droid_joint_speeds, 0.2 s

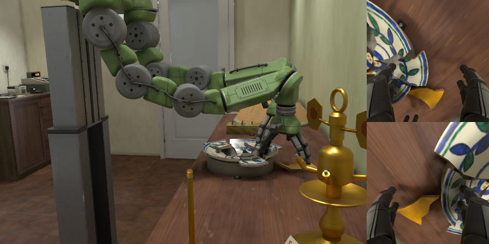R joints -12 26 31 49 54 -131 -88, 606 -60 53, -1 11 -99, -86 51 6, 126, tips 19 -73 147, 18 73 147, -18 73 147, -18 -73 147. L joints -11 23 51 27 50 -130 -86, 602 87 76, -6 -4 -100, 81 59 -7, 126, tips 19 73 147, 18 -73 146, -18 -73 147, -18 73 146. Torso joints 729. Base. Camera 456 -1171 392, -16 97 -19, 99 15 -3

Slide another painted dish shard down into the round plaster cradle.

[0.00, 0.00, 0.00, 0.00, 0.00, 0.00, 0.00, 0.00, 0.000, 0.000, 0.000, 0.000, 0.000, 0.000, 0.000, 0.000, 0.000, 0.000, 0.000, 0.000, 0.00, -0.03, -0.05, 0.03, -0.05, 0.09, 0.00, 0.00, 0.000, 0.000, 0.000, 0.000, 0.000, 0.000, 0.000, 0.000, 0.000, 0.000, 0.000, 0.000, 0.000, 0.000, 0.000, 0.00]
